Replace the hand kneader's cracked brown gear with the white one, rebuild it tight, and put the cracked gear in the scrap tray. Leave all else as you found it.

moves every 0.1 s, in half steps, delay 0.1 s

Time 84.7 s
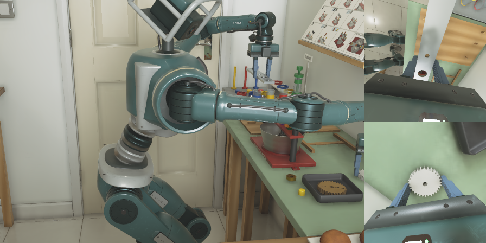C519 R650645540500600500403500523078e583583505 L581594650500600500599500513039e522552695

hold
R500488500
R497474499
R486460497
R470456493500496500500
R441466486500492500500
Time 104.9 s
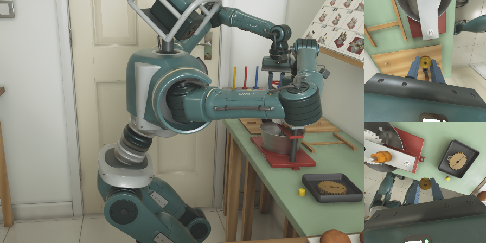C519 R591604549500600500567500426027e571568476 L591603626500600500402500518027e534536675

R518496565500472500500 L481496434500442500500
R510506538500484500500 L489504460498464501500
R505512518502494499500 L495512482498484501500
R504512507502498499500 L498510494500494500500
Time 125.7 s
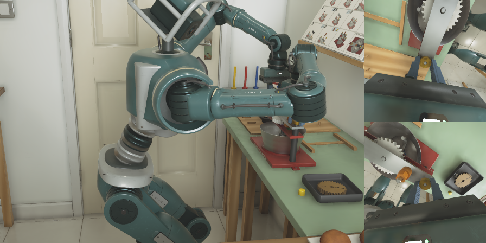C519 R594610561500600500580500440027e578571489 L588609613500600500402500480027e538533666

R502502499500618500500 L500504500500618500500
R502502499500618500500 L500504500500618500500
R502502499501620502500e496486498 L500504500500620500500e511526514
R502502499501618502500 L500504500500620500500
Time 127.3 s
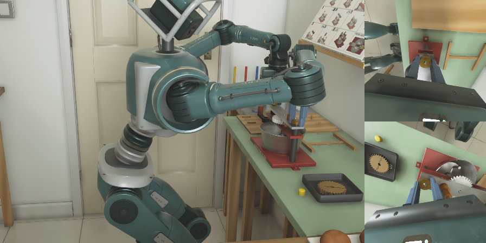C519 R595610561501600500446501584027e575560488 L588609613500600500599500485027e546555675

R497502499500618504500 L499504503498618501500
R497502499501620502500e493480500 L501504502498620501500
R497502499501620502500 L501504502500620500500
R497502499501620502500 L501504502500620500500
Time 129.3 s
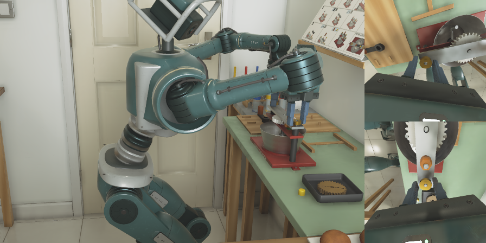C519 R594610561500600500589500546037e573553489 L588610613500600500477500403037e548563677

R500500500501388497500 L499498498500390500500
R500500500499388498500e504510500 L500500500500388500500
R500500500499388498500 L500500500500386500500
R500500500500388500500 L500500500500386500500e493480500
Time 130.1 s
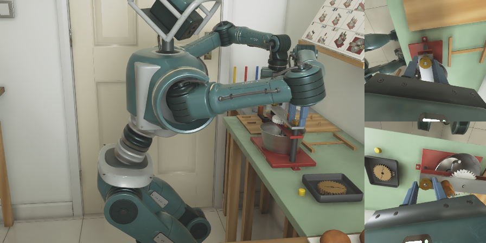C519 R595610561500600500443500582037e575560488 L587610613500600500599500488037e546555676

R500500500499388498500 L500500500500388500500
R500500500500388500500 L500500500500386500500
R500502500500390500500 L500500500500388500500
R500502500500388500500e502510499 L500500500500388500500e493474493
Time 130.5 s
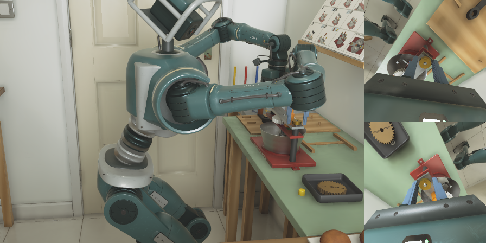C519 R595610561500600500401500513037e576563488 L588610613500600500575501566037e545551675

R500500500502386499500 L500500500500388500500
R500500500502386499500 L500500500500388500500
R500500500500404500500 L500500500500404500500
R500500500499438498500 L500498500500436500500
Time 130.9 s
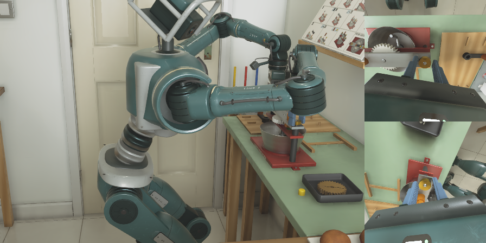C519 R595610561500600500424500435037e577566488 L588610613500600499502501600037e543546674

R500500500500468500463 L500500500501468502463
R500500500500488500500 L500500500500488500500
hold
hold
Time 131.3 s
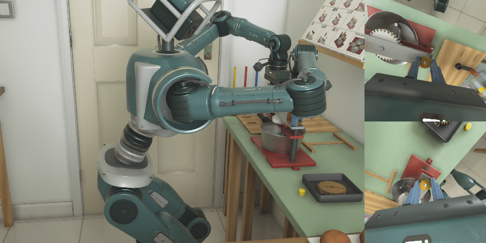C519 R595610561500600500440500420027e577567488 L588610613500600500480500598027e543545673

R499500498500524500500 L500500500500526500500
R499502498500568500500e496488498 L500502500500570500500e505512504
R499502498498600501500 L498502501500600500500
R499502498498610501500 L499502503500608500500
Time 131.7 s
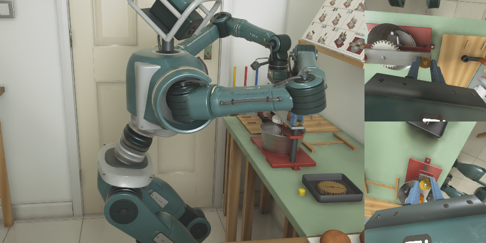C519 R595610561500600500417500444027e577566488 L588610613500600500514500599027e543546673

R499502498499610503500 L499502503500608500500
R500502500499610503500 L499502503500610500500e504518507
R500502500499610503500 L499502503500610500500
R500502500499610503500e496482500 L499502503500610500500
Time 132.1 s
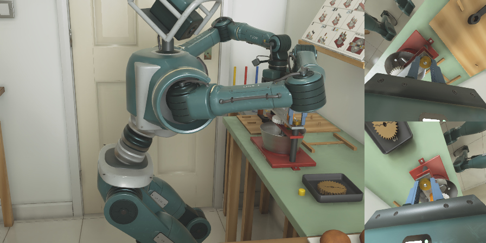C519 R595610561501600500403501523027e576564488 L588610613500600500582500558027e545551675

R500502500499610503500 L499502503500610500500
R500502500499610503500 L499502503499610498500
R500502500501610502500 L499502503500608500500e503516505
R500502500501612502500 L499502503500610500500
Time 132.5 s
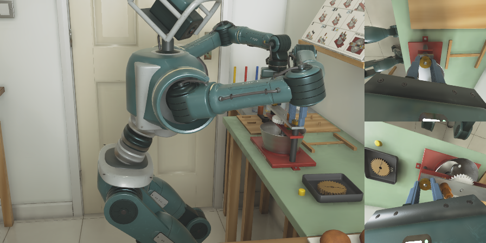C519 R594611561501600500451500587027e575561488 L588610613500600500598500479027e546555676

R500502500501610502500 L499502503500610500500
R500502500501610502500e494484499 L499504503500610500500
R500502500501610502500 L501504502500610500500
R500502500501610502500 L501504502500610500500e502512503
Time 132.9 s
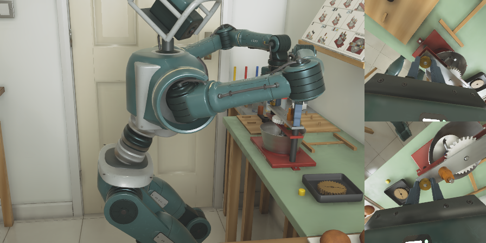C519 R594611561501600500532500595027e575557488 L588610613500600500551500414027e547559676

R500502500501608502500 L501502502500612500500
R500502500501610502500 L499502503500614500500
R500502500501594502500e493484500 L498502501500598500500
R499502498501562502500 L499502503500564500500
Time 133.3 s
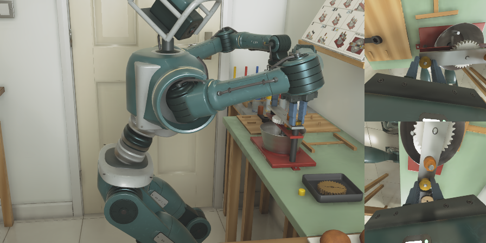C519 R595611561501600500586500551027e574554489 L588610613500600500482500402030e548562677

R499502498501536502500 L499502503500536500500
hold
R499502498498508501500 L501502502
hold
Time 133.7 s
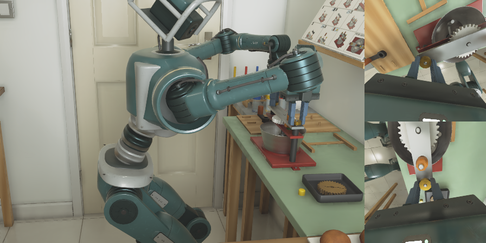C519 R595611561500600501597500524027e573552489 L587610613500600499452499412027e548563677

hold
L501502502502500499510
hold
hold
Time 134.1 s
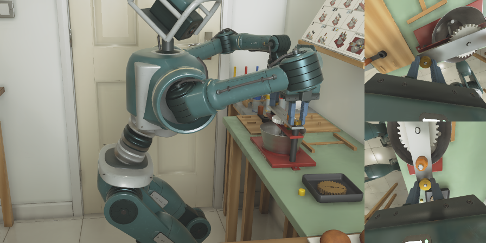C519 R595611561500600500597500524027e573552489 L588610613500600500452500412032e548563677

hold
L499500498500478500500
L499498498500440500500e496486500
L500498500500414500500
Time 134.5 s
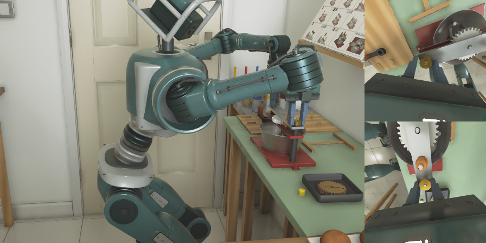C519 R595611561500600500597500523027e573552489 L587610613500600500464500407037e548563677

L500498500500404500500
L500500500500404500500
L500500500500404500500e496484498
L502500499500404500500
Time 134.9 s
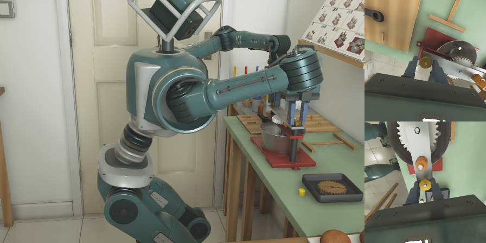C519 R595611561500600500597500523027e573552489 L587610613500600500533500406037e548560677

L502500499500404500500
L500500500500418500500
L500498500500442500500
L500500500500468500463
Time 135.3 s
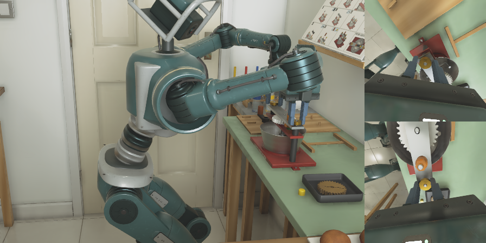C519 R595611561500600500597500523027e573552489 L588610613500600500583500445037e547558676

Le497492499
hold
hold
hold
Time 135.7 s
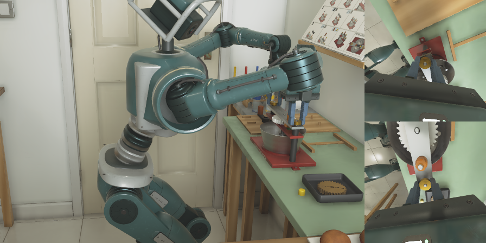C519 R595611561500600500597500523027e573552489 L588610613500600500588500452027e547556676

hold
L499500498500514500500
L499500498500540500500
L498502501500562500500
L498502501498570501500
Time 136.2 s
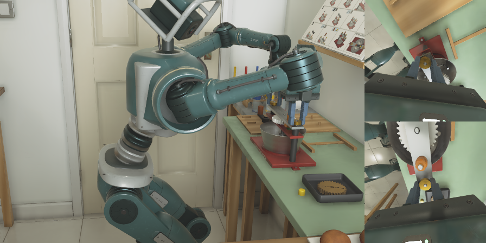C519 R595611561500600500597500523027e573552489 L588610613500600500582500443028e547557676

L497502499500562500500
L498502501500548500500
L498500501501532502500
hold
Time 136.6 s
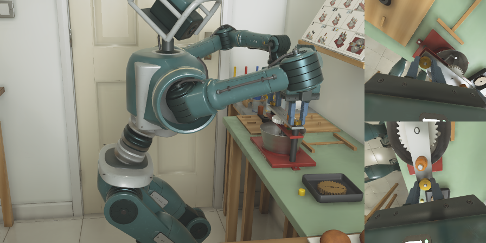C519 R595611561500600500597500523027e573552489 L588610613501600499551499414029e547559677

hold
hold
R499502498500500500510 L498500501500500500510
L498500501500500500508
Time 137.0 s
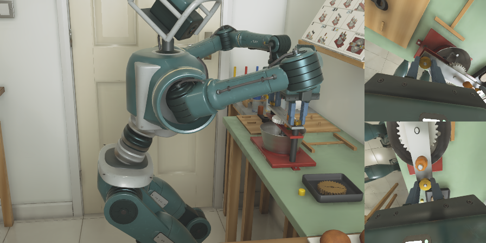C519 R595611561500600500597500522027e573552489 L588610613500600500545500411028e547560677

hold
hold
R501498502500478500500 L500500500500478500500
R500498500500440500500 L500500500500440500500e498484494
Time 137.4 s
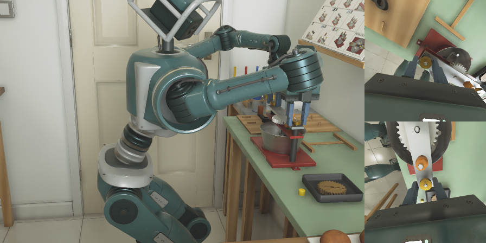C519 R594611561500600500597500522037e573552489 L588610613500600500545500411036e547560677

R500498500500414500500 L500500500500414500500
R500500500500406500500 L500498500500406500500
R500500500502404499500 L500500500500404500500
R500500500502404499500 L500500500500404500500e495482496
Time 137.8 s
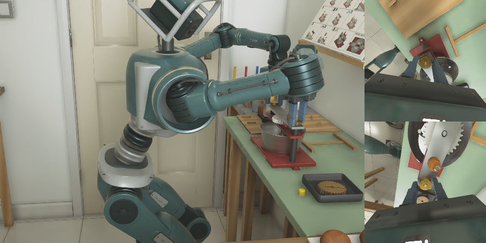C519 R594611561500600500571500571037e574555488 L588610613500600500586500448036e547557676

R500500500501402497500 L500500500500404500500
R500500500499404498500e503508501 L500498500500404500500
R500500500500418500500 L500500500500416500500
R500500500500444500500 L500500500500444500500
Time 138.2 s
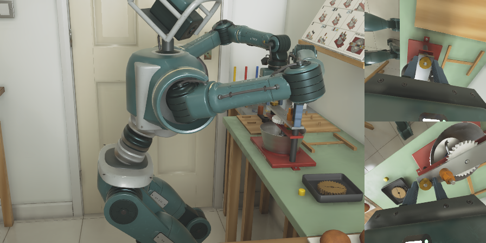C519 R594611561500600500505500600037e575558488 L587610613500600500598500518036e546553676

R500500500500468500463 L500500500500470500464
R500500500 L500500500500488500500
L500500500
hold
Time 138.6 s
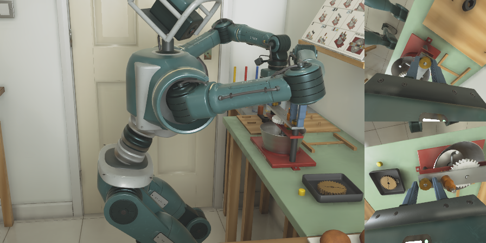C519 R594611561500600500478500597037e575559488 L587610613500600500589500545029e545552675

hold
hold
hold
hold
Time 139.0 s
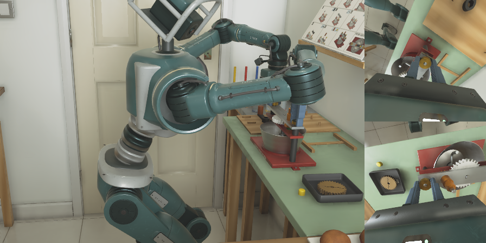C519 R594611561500600500478500598028e575559488 L587610613500600500589500545028e545552675

R500500500500514500500 L500500500500514500500
R500502500500540500500 L500502500500540500500
R500502500500562500500 L500502500500560500500e503506501
R500502500500570500500 L500502500500566500500
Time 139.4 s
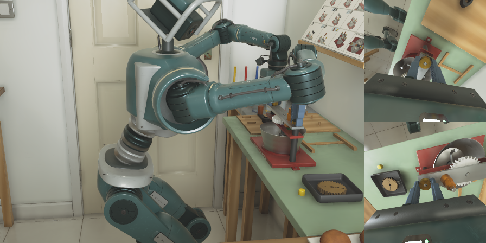C519 R594611561500600500489500599028e575559488 L588610613500600500595500532028e546553675

R500502500500562500500 L500502500500560500500
R502502499500548500500 L500502500500548500500
R502502499501532502500 L500502500500532500500
hold
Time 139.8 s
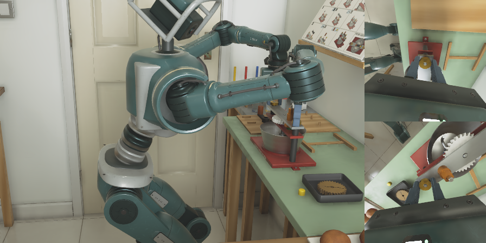C519 R594611561501600500532500595029e575558488 L588610613500600500600500492029e546555676

hold
hold
R499502498498528501500
R499502498498554501500e495482503
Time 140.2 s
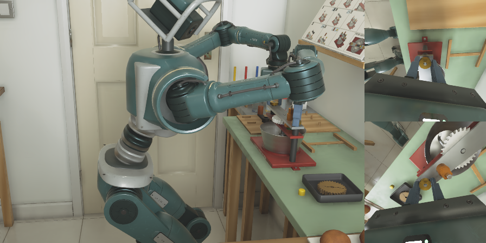C519 R595611561500600501537499593028e574558488 L588610613500600500599500486029e546555676

R500502500500564500500
R500500500500564500500
R501500497500558500500
R499500498498542501500
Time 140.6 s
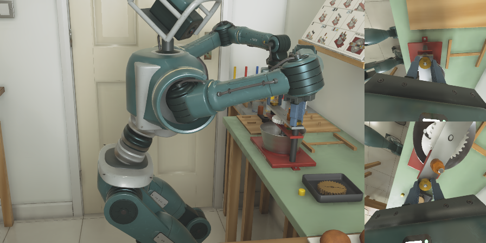C519 R594611561500600500572500570029e574555488 L588610613500600500599500486029e546555676

R499500498498522501500
hold
hold
R499500498500502500500 L499502498500528500500
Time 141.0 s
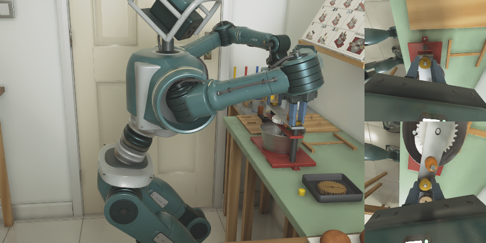C519 R595611561500600500584500555029e573554489 L588610613500600500599500486029e546555676

L499502498500550500500
L500502500501550502500
L500500500501538502500
L500500500500520500500
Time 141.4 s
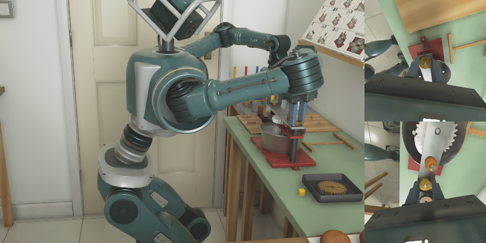C519 R595611561500600500584500555029e573554489 L588610613500600500592500461028e547557676

hold
hold
R499500498500528500500 L500500500500526500500e498498501
R499500498500554500500 L500500500500554500500
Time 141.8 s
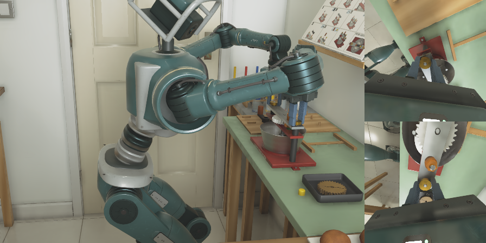C519 R595611561500600500584500554029e573554489 L588610613500600500588500452027e547557676

R499500498500564500500 L499500498500568500500
R498500501499562503500 L497500499500568500500
R498500501499552503500 L498500501500556500500
R498500501500540500500 L498500501500540500500
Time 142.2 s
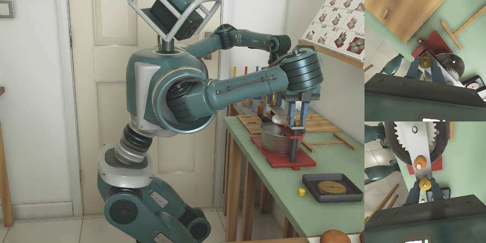C519 R595611561500600500599500515028e573552489 L588610613500600500561500421029e547559676

R500500500500524500500 L498500501500522500500
hold
hold
L498500501501526502500
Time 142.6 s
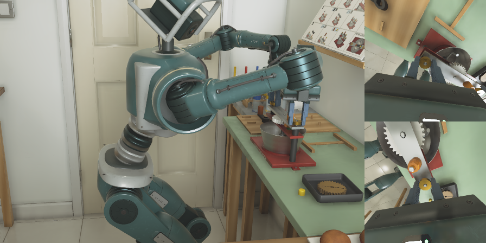C519 R595611561500600500600500497028e572551489 L588610613500600500545500411028e547560677

L498500501501554502500e502502499
L498500501500566500500
L499500503500562500500
L499500503500554500500
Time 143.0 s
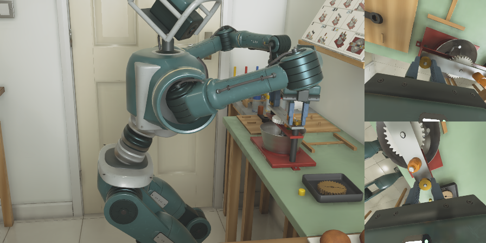C519 R595611561500600500600500497028e572551489 L588610613500600500516500401028e548560677

L501500502500542500500
L499502503500524500500
hold
hold
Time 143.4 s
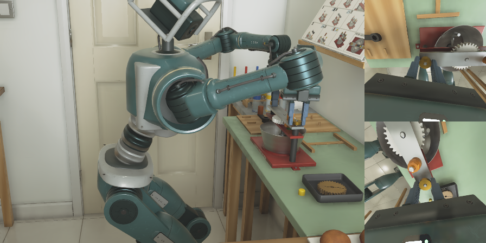C519 R595611561500600500600500497028e572551489 L588610613500600499487499401029e548562677

R498500501500502500510 L499500503503502501510
R498500501500502500509 L499500503503502501508
hold
L500500500
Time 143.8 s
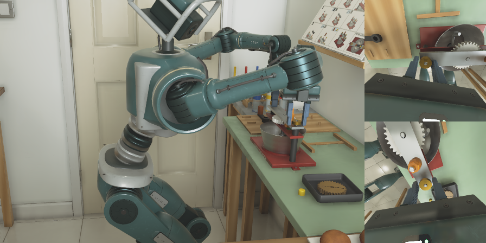C519 R594611561500600500600500497038e572551489 L588610613500600500485500401037e548562677

R502498499
R500488500 L501490497
R499476498500498500500 L500478500
R500470496500492500500 L500470507500494500500
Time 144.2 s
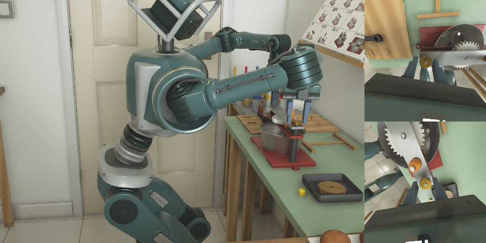C519 R594609561500600500600500496037e572551489 L588609613500600500485500401037e548562676

R498470489500482500500 L502470518500488500500
R498482478500460500500 L504482540500476500500
R497496466500436500500 L505494563500462500504e465494539
R496504457500416500500 L505504585500450500500
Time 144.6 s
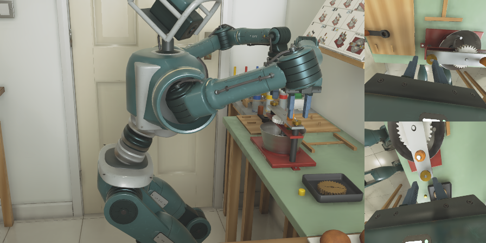C519 R594604557500600500598500519037e571550487 L588604619500600500499500400037e546560679

R494502449499404498500 L506506598500442500504
R493502445501396497500e478522450 L507506607500438500500
R495504444500396500500e476522451 L508504604500436500500
R495504444500396500500e476524456 L506504603500436500500
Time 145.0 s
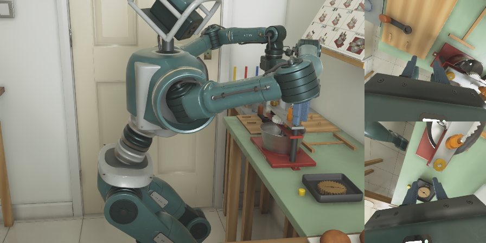C519 R593605546500600500561500580037e567555477 L589605641500600500542500409042e535561690

R493504445499394498500 L508508604500434500503
R493502445499396498500 L506522594500428500500
R493502445500396500503 L506540579503420501500
R495504444500396500500 L506560558503412501500
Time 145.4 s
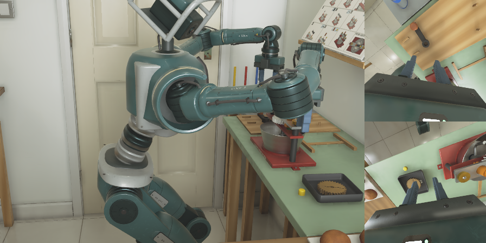C519 R592605534500600500486500599038e562561467 L591608662500600499582500443045e526564697

R495504444499396498500e466518465 L505574537500410500500e486520511
R493504445499394498500e464516466 L502576522500420500500
R494504449500396500500e465518468 L501564513502440499500
R495512456500394500500 L500554504502464499500
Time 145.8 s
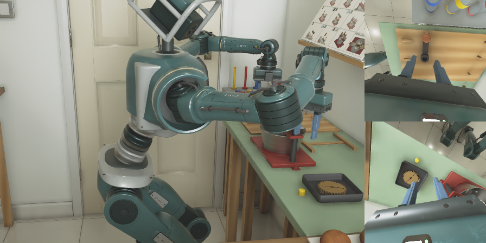C519 R590606522500600500420500560040e554566459 L592623670500600500600500502045e523569700

R496520464499394498500 L499544503500486500500
R498528478499396498500 L500528500
R499534487500396500500 L500514500
R499540491500394500500
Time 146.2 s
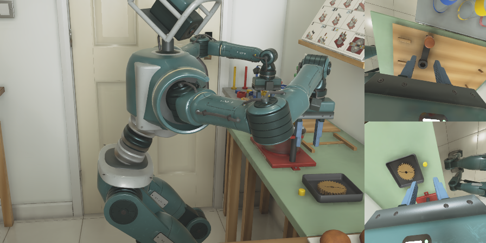C519 R590611516500600500401500486040e549571454 L592631670500600500599500513045e523572700

R497542492499394498500e491512494
R498540494499396498500e491508494
R498540494500396500500e490510492
R500540493500398500500
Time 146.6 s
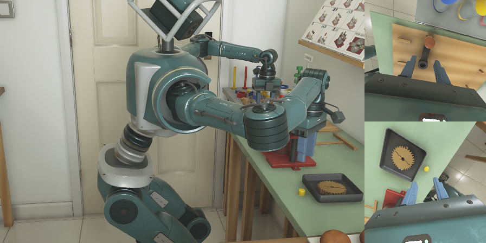C519 R589620514500600500441500419040e547574452 L591632670500600500599500512045e523572700

R498538494500404500500
R498534494499420498500
R500530496499442498500
R499534498500466500500
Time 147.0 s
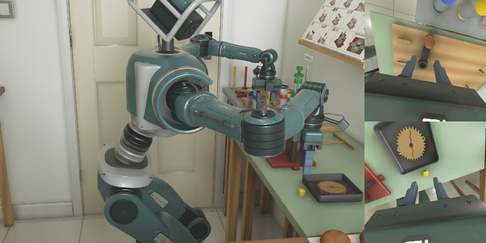C519 R589628513500600500502500400040e546577451 L592632670500600500599500512045e523572700

R500536500500486500500
R500528500500496500500
R500516500
hold
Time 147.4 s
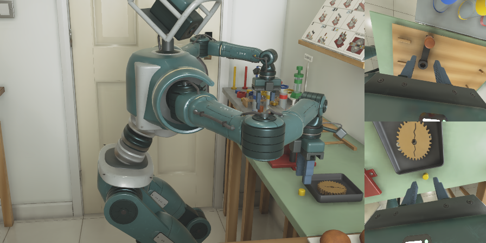C519 R589635513500600500513500401040e545579451 L592632670500600500599500512045e523572700

hold
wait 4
R502510499500500500497 L500510500
R502522499500500500494 L500522500500500500495
R500536500 L500538500
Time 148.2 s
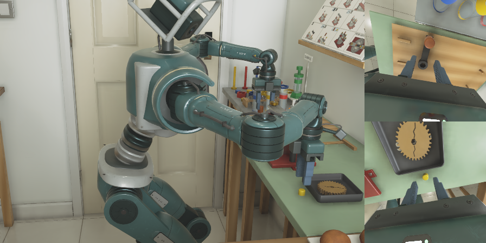C519 R589636513500600500513500401039e545579451 L592632670500600500599500512045e523572700

R500544500 L499548498
R502538499 L498542501
R500526500 L498528501
R500512500 L500514500
